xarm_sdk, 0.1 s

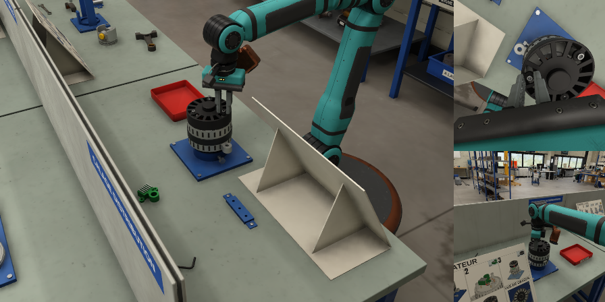R 454 117 186, 0 0 -100, 87 -50 0, 17. Base. Camera 765 1186 894, -23 -76 -61, -96 29 -1
arm.set_servo_cartesian([453.6, 116.8, 186.2, 179.8, 0.1, 60.3])
arm.set_gripper_position(128)
base.move(0.0, 0.0, 0.0)

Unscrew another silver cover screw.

arm.set_servo_cartesian([454.5, 116.4, 186.1, 180.4, 0.2, 33.0])
